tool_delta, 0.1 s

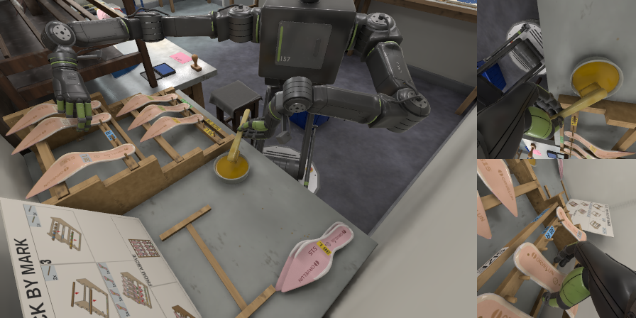R -472 431 539, -35 89 -29, 69 3 -73, 59, tips 15 10 125, 21 84 125, 4 84 125, -10 40 66, -21 39 60. L 6 474 542, -87 37 31, -45 -87 -23, 4, tips 15 -41 123, 22 -58 126, 4 -61 125, -14 -60 122, -28 -65 110. Base. Camera 1387, -1 75 67, 100 1 0

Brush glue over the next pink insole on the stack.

R500500500500500500501t500500500i500500500m500501500r500500501l501500500 L500500500500500500496t504482492i498514494m500500500r501504499l500500500 B500500500
